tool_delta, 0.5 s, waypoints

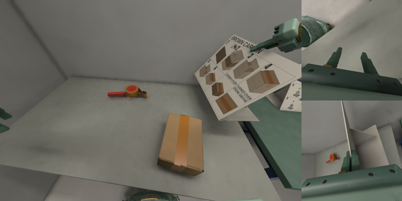R 472 166 483, -36 67 65, 87 49 -3, 3. L -516 306 191, 0 100 0, -62 0 79, 55. Base. Head -3 46. Camera 571, 0 72 70, 100 0 0

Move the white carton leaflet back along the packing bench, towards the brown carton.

R409346536526478470498 L500500500 B500500500
